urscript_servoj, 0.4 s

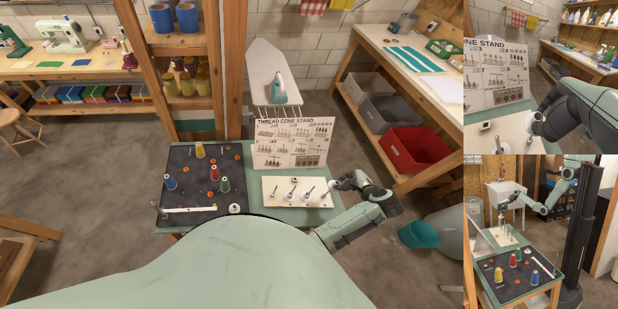R joints 52 21 88 32 -78 -13, 563 -383 1005, 23 31 -92, 86 -50 4, 9, tips 20 36 148, 21 74 150, 8 54 76, -14 51 68. Torso joints 777. Base. Head 12 54. Camera 101 14 1747, 57 12 -81, 20 -98 0
servoj([0.9115, 0.3692, 1.5402, 0.5611, -1.3608, -0.2225])
rq_move(236)
set_thumb([0.020, 0.036, 0.148])
set_index([0.021, 0.074, 0.150])
set_middle([0.008, 0.054, 0.076])
set_ring([-0.014, 0.051, 0.068])
set_torso([0.777])
set_base([0.000, 0.000, 0.0000])
set_head([0.2009, 0.9493])

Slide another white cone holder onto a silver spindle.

servoj([0.9079, 0.3537, 1.3318, 0.5906, -1.1851, -0.3373])
rq_move(255)
set_thumb([0.021, 0.049, 0.145])
set_index([0.023, 0.062, 0.146])
set_base([0.000, 0.000, -0.0001])
